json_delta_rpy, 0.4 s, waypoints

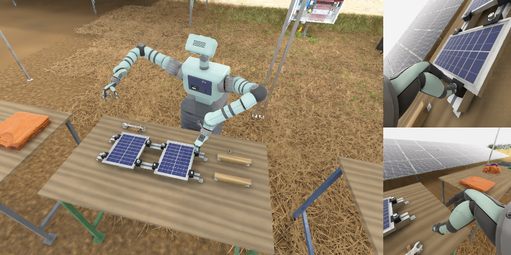R 517 -471 191, 49 50 -71, 71 -70 -1, 35, tips 13 7 105, 13 71 105, 5 36 62. L 547 206 76, 5 0 -100, -99 11 -5, 2, tips 15 -29 105, 14 -49 106, 5 -38 53. Base. Camera 1213 485 966, -64 -32 -70, -46 89 3

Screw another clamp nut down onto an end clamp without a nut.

{"right": {"position": {"x": -0.1, "y": -0.7, "z": -0.3}, "index": {"index_x": 0.0, "index_y": 0.4, "index_z": 0.0}, "middle": {"middle_x": 0.0, "middle_y": 0.3, "middle_z": 0.0}}, "left": {"position": {"x": 0.2, "y": -0.5, "z": 0.8}, "rotation": {"roll": -0.2, "pitch": 0.1, "yaw": 0.2}, "grip": 0.04, "thumb": {"thumb_x": -0.4, "thumb_y": 1.2, "thumb_z": 0.0}, "index": {"index_x": -0.1, "index_y": -1.1, "index_z": 0.0}, "middle": {"middle_x": 0.0, "middle_y": 0.0, "middle_z": -0.1}}}
